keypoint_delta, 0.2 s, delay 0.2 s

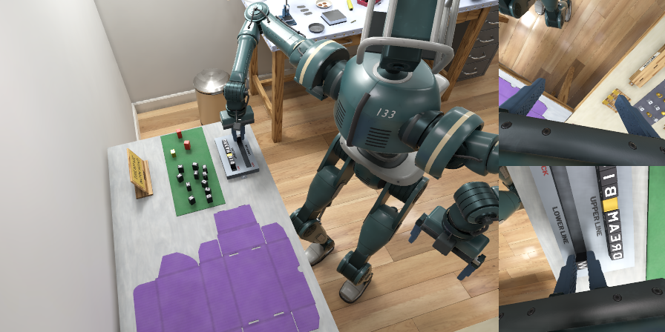R -80 991 963, -1 100 0, -96 0 -28, 17. L 387 790 383, 0 100 0, 66 0 -75, 110. Base. Camera 1031, -3 77 64, 100 4 0

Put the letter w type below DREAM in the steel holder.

R500508502491500497507500501 L500500500 B500500500
